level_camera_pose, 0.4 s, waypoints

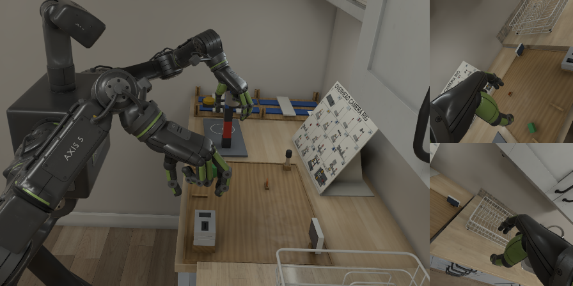R -7 414 622, 17 99 -1, 98 -17 -7, 59, tips 15 10 124, 24 84 125, 6 84 125, -10 41 66, -21 39 60. L 77 506 1185, -1 100 2, -88 -1 47, 72, tips 15 -3 124, 24 -90 125, 6 -90 125, -10 -40 66, -21 -40 59. Base. Camera 1667, 3 46 89, 100 -5 0
R498603406517599499598483493059t500500500i500500500m500500500r500500500l500500500 L519626546499600502412499547072t500500500i500500500m500500500r500500500l500500500 B500500500

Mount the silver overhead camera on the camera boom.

R498604405517599499598483493060r500500499 L512641513500600501403499523072r500501499
